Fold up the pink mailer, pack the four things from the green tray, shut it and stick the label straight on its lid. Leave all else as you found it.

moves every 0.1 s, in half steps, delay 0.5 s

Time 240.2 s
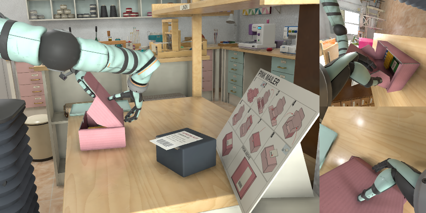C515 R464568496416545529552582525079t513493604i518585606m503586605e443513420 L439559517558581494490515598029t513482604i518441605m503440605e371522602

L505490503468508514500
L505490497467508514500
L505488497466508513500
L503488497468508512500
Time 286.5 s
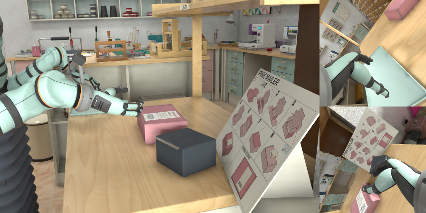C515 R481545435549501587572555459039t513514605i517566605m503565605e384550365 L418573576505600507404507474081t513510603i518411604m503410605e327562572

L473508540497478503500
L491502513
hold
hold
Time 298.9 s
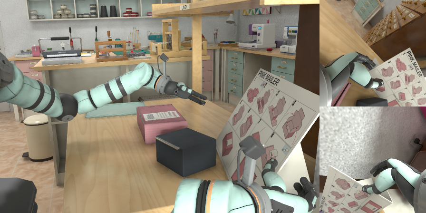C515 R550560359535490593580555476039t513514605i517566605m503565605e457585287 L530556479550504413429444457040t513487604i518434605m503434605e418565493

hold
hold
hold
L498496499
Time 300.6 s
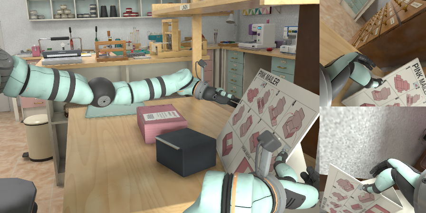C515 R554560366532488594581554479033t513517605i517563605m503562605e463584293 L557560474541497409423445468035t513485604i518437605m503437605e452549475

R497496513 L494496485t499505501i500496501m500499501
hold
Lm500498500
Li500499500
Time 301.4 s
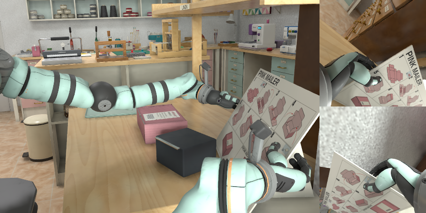C515 R554560376531487594582554480028t513519605i517559605m503560605e466585302 L557559464534493406420445475027t513480604i518441605m503441605e453552472

hold
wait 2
Rt500505500i500495500m500495500 Lt500495500i500505500m500505500
hold
Rt500505500i500495500m500494500 Lt500495500i500505500m500505500
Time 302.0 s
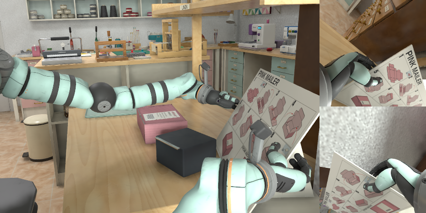C515 R555560376531487594582554480028t513519605i517559605m503560605e466585302 L556559464534493406420445476028t512481604i518441605m503440605e453553472

Rt500505500i500495500m500494500 Lt500496500i500505500m500505500
Rt500505500i500495500m500494500 Lt500496500i500505500m500505500
Rt500505500i500495500m500494500 Lt500496500i500505500m500505500
Rt500505500i500495500m500494500 Lt500496500i500505500m500505500
Rt500505500i500495500m500494500 Lt500496500i500505500m500505500
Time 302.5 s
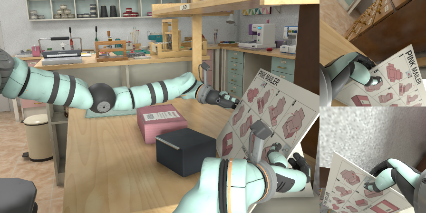C515 R555560376531487594582554480021t513523605i517556605m503556605e466585302 L556559464534493406420445476022t512478604i518444605m503444605e453553472

Rt500506500i500495500m500494500 Lt500496500i500505500m500505500
Rt499506500i500494500m500497500 Lt500495500i500506500m500505500
Rt500506497i500496498m501497498 Lt500495500m500505500
Rt502519491i499489494m501493495 Lt500496499i499504499m500502499
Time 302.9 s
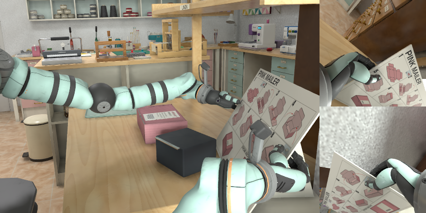C515 R555560376531487594582554480009t513528605i517550605m503550606e466585302 L556559464534493406420445476011t513473604i518450605m503449605e453553472

Rt504530483i499482489m501489493 Lt502483493i498512494m501505497
Rt505532481i499480489m501488493 Lt504471485i498519489m501509494
Lt505468481i498521487m501511493
Li499521488
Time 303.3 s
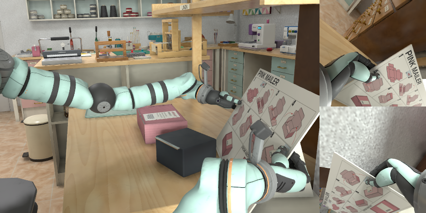C515 R555560376531487594582554480000t513532606i517545606m503545607e466585302 L556559464534493406420445476002t513469605i518455606m503455606e453553472

Li498522488m501512493
Ri499480489
Lt505470483
R500494498 L496492499
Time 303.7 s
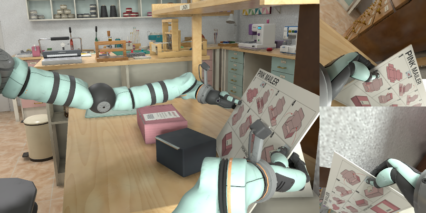C515 R554559376531487594582554480000t513535604i517544605m502544605e466585302 L556559464534493406420445476000t512467604i516457605m504456605e453553472

R500482498 L496480499
R498466499 L496466501
R496454499 L496454501
R495448497 L494446500
R497442497 L494440500
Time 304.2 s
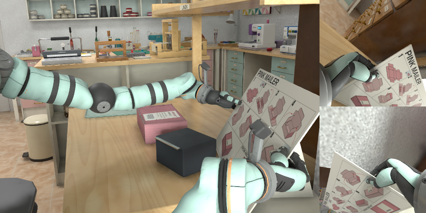C515 R554559376531487594582553480000t513535604i517544605m501544605e466585302 L556559464534493406420445476000t512466604i518457605m502457605e453553472

R498438499 L496438499
R498438499t504530483m503487493e530470497 L496438499
R497440497 L496438499
R497438497 L496438499
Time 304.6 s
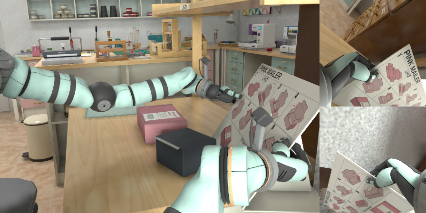C515 R555554376531487594582554480000t513535604i517544605m501544605e469583302 L557553464534493406420445475000t513466604i518457605m502457605e453552473

R498448499 L496448499
R498472499 L496472501
hold
hold
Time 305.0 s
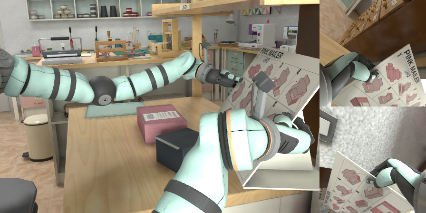C515 R555542376531487594582554480000t513535604i517544605m502544605e474578302 L556541464534493406420445476000t513466604i518457605m502457605e453547475

hold
L494496500 B498501501
B492504504
B482508509
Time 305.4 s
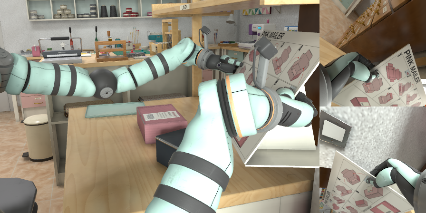C515 R555532376531487594582554480000t514535604i518544605m505544605e479573303 L556532464534493406420445476000t513466604i518457605m502457605e454543476

L488492503500500498500t504469482i498523487 B472512515
B463516520
B455520523
B449523526
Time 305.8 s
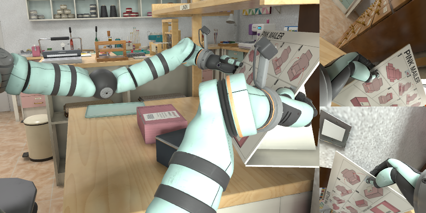C515 R555532377530487594582554481000t514535604i518544605m505544605e479573303 L556532464534493406420445475000t513466604i518457605m502457605e453543476

B445524529
B442525531
B440526531
B441526531
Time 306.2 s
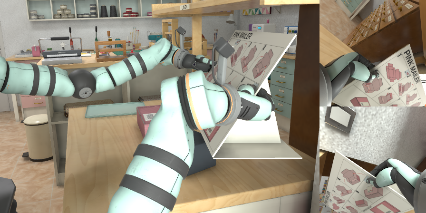C515 R539532388526487596583554485000t514535604i518544605m505544605e469573309 L536532475539492408422445472000t512466604i517457605m502457605e436543481

B444524530
Lt504470483i498523487 B448522527
B454520524
L501498496 B462517520
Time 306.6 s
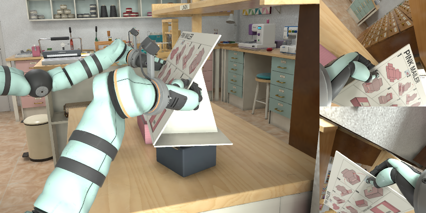C515 R509532406517487598584554492000t514535604i518544605m505544605e448573321 L498532493547492412424445465000t512466604i517457605m502457605e400543489

Rt505530482m499487492 B470514516
B480510511
B490505505
hold
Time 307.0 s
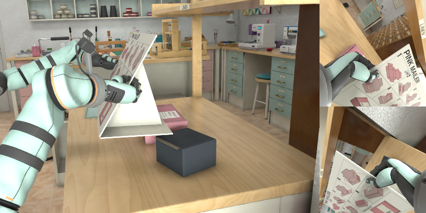C515 R479532421508487599585553500000t514535604i518544605m505544605e425573331 L460531507554492416428445458000t512466604i517457605m502457605e362543494

hold
hold
hold
hold
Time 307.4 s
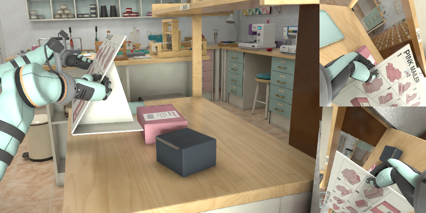C515 R463532427504487599585553503000t514535604i518544605m504544605e412573336 L441531512558492419430445455000t512466604i518457605m502457605e341543495

hold
hold
hold
hold
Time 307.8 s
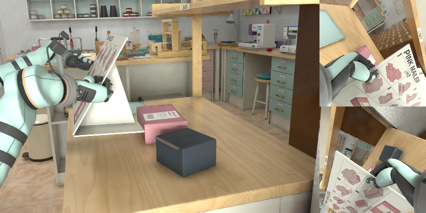C515 R465532427504487599584554504000t514535604i518544605m504544605e411573336 L442532512558492419430445455000t512466604i518457605m502457605e340543496

R498500499 L495500497
R496520499 L495520497
R495542497 L495542497
R495552497 L495552497
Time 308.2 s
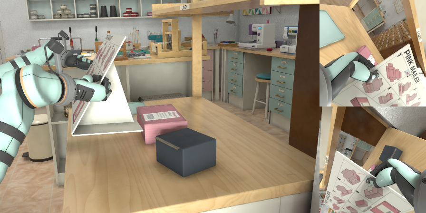C515 R464532427504487599584554504000t514535604i518544605m504544605e411573336 L442532512558492419430445455000t512466604i518457605m502457605e340543496

R496554499 L493554498
R496554499 L493552498
R495550497 L493552498
R495544497 L493546498
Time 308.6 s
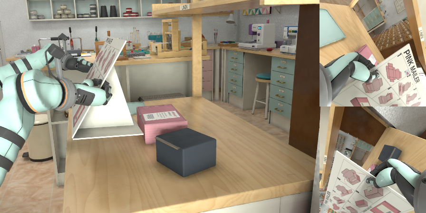C515 R464536427504487599584553503000t514535604i518544605m504544605e410574335 L442536512558492419430445455000t512466604i518457605m502457605e340544495

R496538499 L495536497
R496526499 L495524497
R497516497 L495516497t503470483i498524486m503512493
R498512499 L497512497
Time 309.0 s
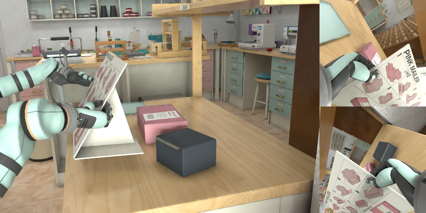C515 R464549427504487599584554504000t514535604i518544605m504544605e404581333 L441548512558492419430445455000t512466604i518457605m502457605e339551494

R498512499 L497510497
L497506497
hold
hold
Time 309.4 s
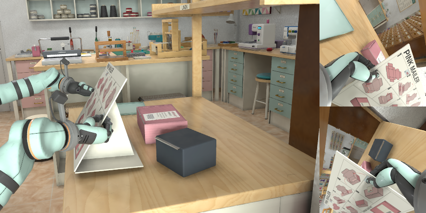C515 R463557427504487599584554504000t514535604i518544605m504544605e400584332 L441557512558492419430445455000t512466604i518457605m502457605e338554492

hold
hold
hold
hold
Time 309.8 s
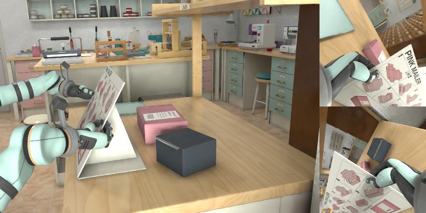C515 R463559427504487599584553504000t514535604i518544605m504544605e399585331 L441559512558492419430445455000t512467604i517458605m502457605e339554491

R498494500
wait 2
Rt504529483
Rt502516493i499489495m500493496 Lt501484494i499512495m501506497
Rt501500500i500499500m500499500 Lt501500500i500501500m500501500
Rt500499500i500501500m500501500 Lt500501500i501499500m500499500
Rt500499500i500502500m500502500 Lt500501500i501499500m500498500
Rt500499500i500502500m500502500 Lt500501499i501498499m500498499
Rt500498500i500502500m500502500 Lt500502499i500497499m500497499
R498498499t500491500i500509500m500509500 Lt500508500i501489500m500491500
Rt500486500i500514500m500513499 Lt501514500i500485500m501486500
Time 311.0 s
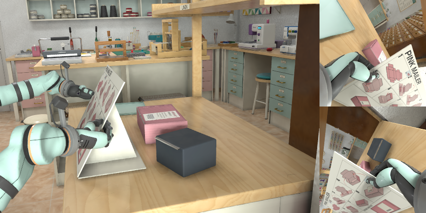C515 R463559427504487599584553504000t513534604i518545605m504545606e399585332 L441559512558492419430445455000t512468604i515457605m502456605e339554492

Rt500482500i500517500m500513499 Lt501517501i500482501m501483501
Rt499483500i500516500m500515500 Lt501517500i500483500m501482500
Rm500512500 Lt500510500
hold
